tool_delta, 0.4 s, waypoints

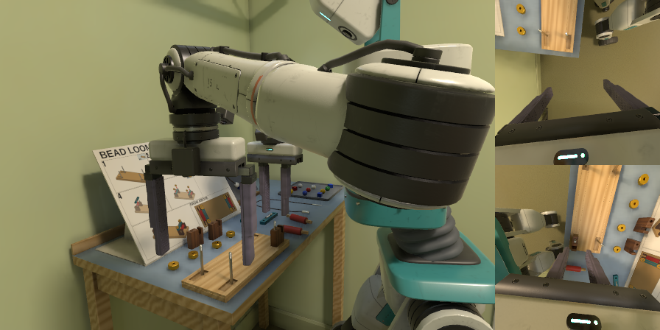R 61 255 768, 0 100 0, -85 0 53, 41. L -73 209 447, 0 100 0, 96 0 -29, 128. Base. Camera 358, -1 18 98, 100 4 0

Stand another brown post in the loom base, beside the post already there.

R349562498502503491500 L500500500500500500500 B500500500
